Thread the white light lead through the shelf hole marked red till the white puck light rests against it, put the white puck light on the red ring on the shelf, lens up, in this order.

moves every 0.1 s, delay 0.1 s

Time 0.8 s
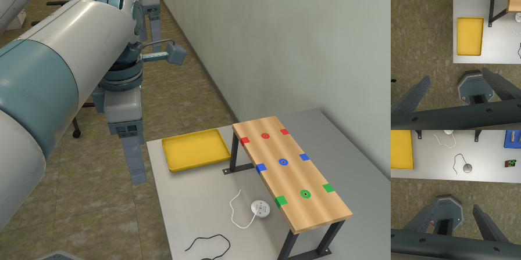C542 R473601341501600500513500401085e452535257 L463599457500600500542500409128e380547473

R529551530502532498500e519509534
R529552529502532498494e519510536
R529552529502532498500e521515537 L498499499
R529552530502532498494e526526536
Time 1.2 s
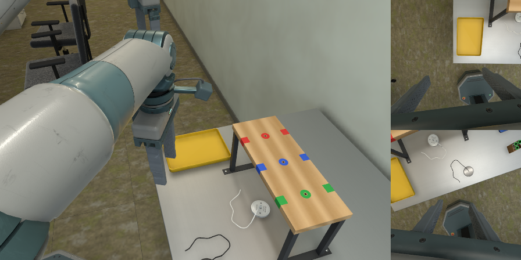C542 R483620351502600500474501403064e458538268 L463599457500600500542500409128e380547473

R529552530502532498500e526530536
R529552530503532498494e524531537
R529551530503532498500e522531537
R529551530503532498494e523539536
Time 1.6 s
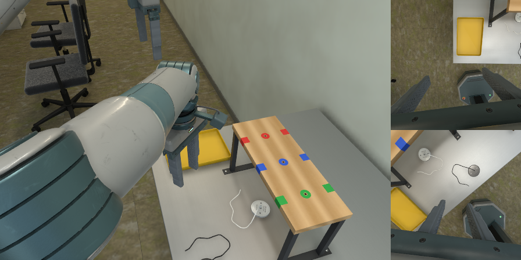C542 R493638362504600501440503420052e466546281 L463600457500600500542500409128e380547473

R529551530503532499500e522542535
R529552529503533499494e519542538
R528552528502531499500
R526552525502528498500e514543536
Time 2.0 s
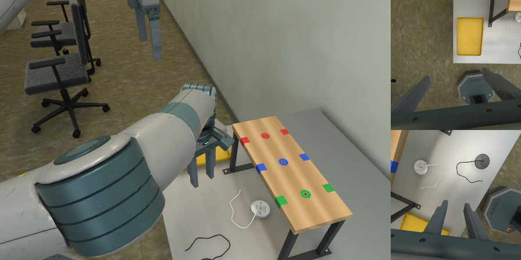C542 R503656372505600501414505449040e473559293 L463600457500600500542500409128e380547473

R523552520502523498500e513546528
R519553515502519498497e511546523
R515554510502514499500e509544521
R512554506501510499500e506540518
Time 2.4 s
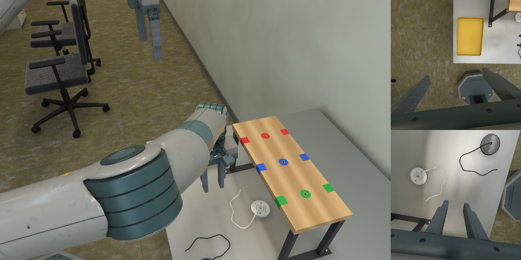C542 R511675379506600501404506474037e478573304 L463600457500600500542500409128e380547473

R511550504501507499500e505539516
R511545503501505499500e503535515
R513536503501504500500
R514526503
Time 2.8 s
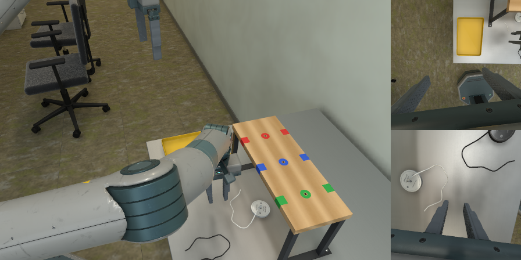C542 R516692381506600501402506483037e479586309 L463600457500600500542500409128e380547473

R515516503500501501500
R514508503
R512503503500500501500
R508501502
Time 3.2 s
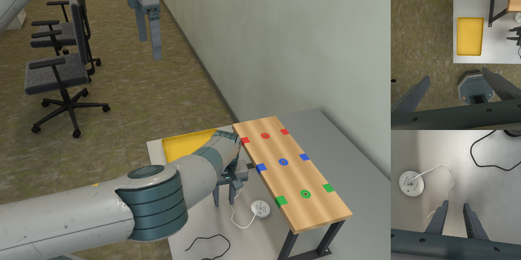C542 R521698382504600501401505484037e479594314 L463600457500600500542500409128e380547473

R505499501
hold
hold
hold
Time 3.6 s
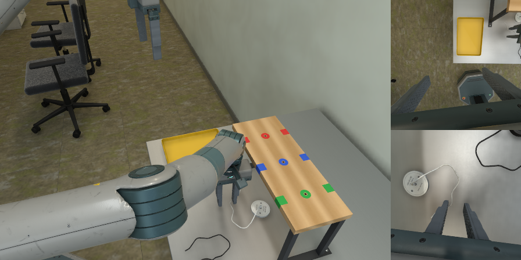C542 R523698383504600501401504484037e479596315 L463599457500600500542500409128e380547473

hold
hold
hold
R498498498
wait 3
R499499499500500500503
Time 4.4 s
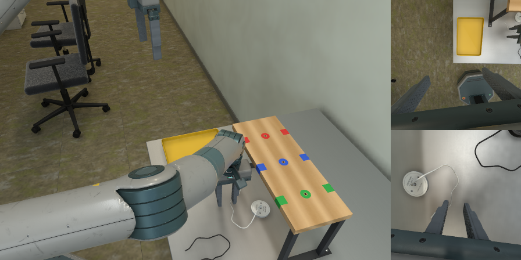C542 R523698383504600501401504484037e479595315 L463599457500600500542500409128e380547473

R501500500500502500500
R502501500500504501500
R504502501500505501500
R504502501500506502500
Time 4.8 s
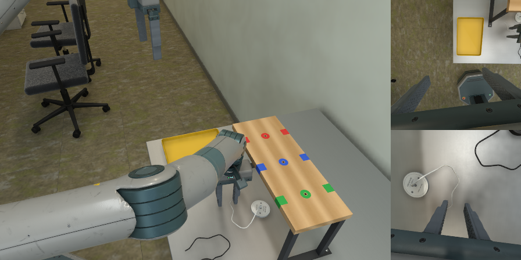C542 R523699383504600501401504487040e479596316 L463599457500600500542500409128e380547473

R505502501500506501500
R505502501500506501500
R503502500500505501500
R501503499
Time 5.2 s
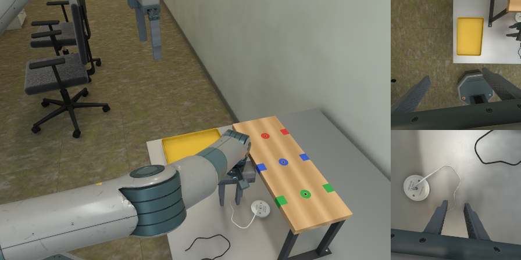C542 R525700384502600501400502493040e479599318 L463600457500600500542500409128e380547473

R500504499
R500504499
R499499499
hold
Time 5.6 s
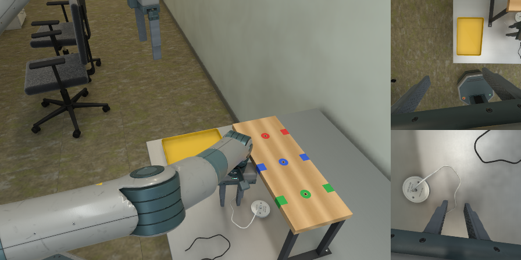C542 R526701384501600500400501496040e478600319 L463599457500600500542500409128e380547473

hold
hold
hold
hold
R499499499500500500460
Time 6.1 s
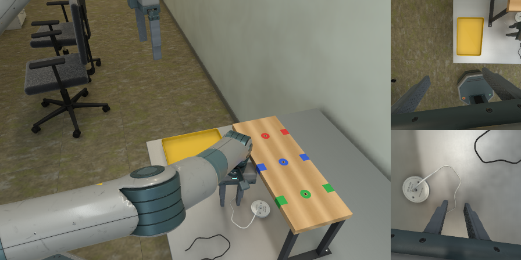C542 R526701384501600500400501496040e478600319 L463600457500600500542500409128e380547473

hold
hold
hold
hold
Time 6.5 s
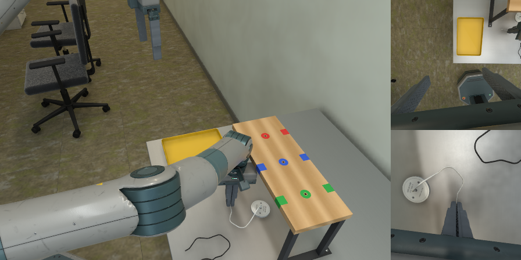C542 R526701384501600500400501496002e478600319 L463600457500600500542500409128e380547473

R494498498
R485496496
R475492492500501499500
R466487489500502500500
R468475486500506500500
